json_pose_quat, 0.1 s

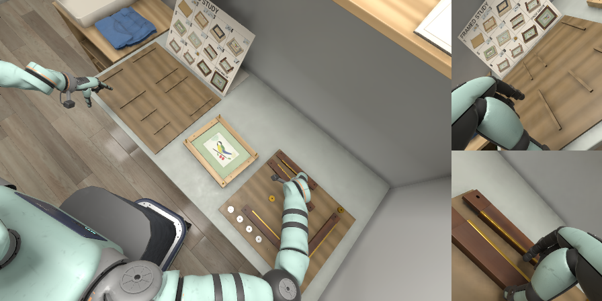R 560 -513 44, 0 0 -100, 93 -38 0, 26, tips 13 13 105, 13 66 106, 5 36 62. L 449 287 160, 0 0 -100, -98 18 0, 60, tips 13 10 103, 13 -89 104, 5 -36 62. Base. Camera 235 -299 871, 35 10 -93, 48 -87 8
{"right": {"position": [0.560, -0.513, 0.044], "rotation": [0.002, -0.830, -0.558, 0.000], "gripper": 0.026, "thumb": [0.013, 0.013, 0.105], "index": [0.013, 0.066, 0.106], "middle": [0.005, 0.036, 0.062]}, "left": {"position": [0.449, 0.287, 0.160], "rotation": [0.000, -0.642, 0.767, 0.000], "gripper": 0.060, "thumb": [0.013, 0.010, 0.103], "index": [0.013, -0.089, 0.104], "middle": [0.005, -0.036, 0.062]}, "base": [0.000, 0.000, 0.000]}

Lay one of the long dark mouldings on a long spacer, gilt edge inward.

{"right": {"position": [0.560, -0.514, 0.031], "rotation": [0.000, -0.830, -0.558, 0.000], "gripper": 0.027, "thumb": [0.013, 0.012, 0.105]}, "left": {"gripper": 0.061, "thumb": [0.014, 0.010, 0.104], "index": [0.013, -0.089, 0.103], "middle": [0.005, -0.036, 0.063]}}
